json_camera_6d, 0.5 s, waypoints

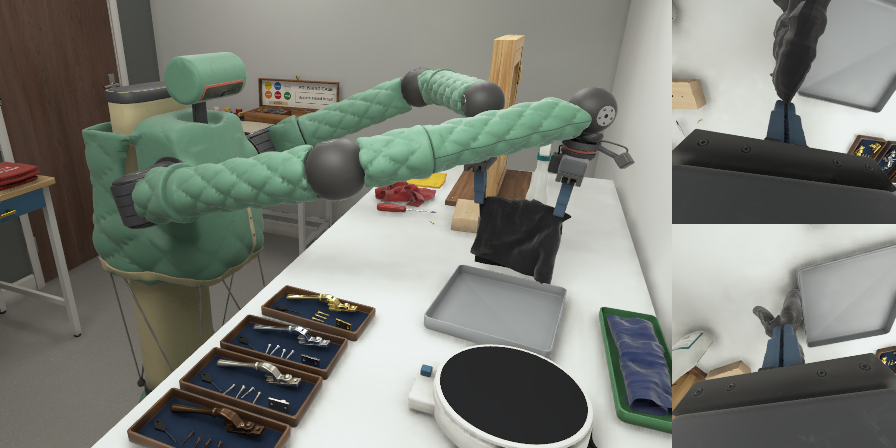R 468 -30 1048, -9 90 43, -48 34 -81, 2. L 322 -60 1122, 7 93 35, -48 34 -81, 3. Base. Camera 558, 0 -92 -39
{"right": {"position": [0.468, -0.030, 1.048], "rotation": [0.870, 0.285, -0.402, -0.483, 0.338, -0.808], "gripper": 0.002}, "left": {"position": [0.322, -0.060, 1.122], "rotation": [0.875, 0.108, -0.472, -0.479, 0.339, -0.810], "gripper": 0.003}, "base": [0.000, 0.000, 0.000]}

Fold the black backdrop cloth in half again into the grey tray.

{"right": {"position": [0.449, 0.010, 1.016], "rotation": [0.840, 0.304, -0.450, -0.535, 0.326, -0.779], "gripper": 0.000}, "left": {"position": [0.302, -0.021, 1.090], "rotation": [0.877, 0.105, -0.468, -0.471, 0.369, -0.801], "gripper": 0.005}, "base": [0.000, 0.000, 0.000]}
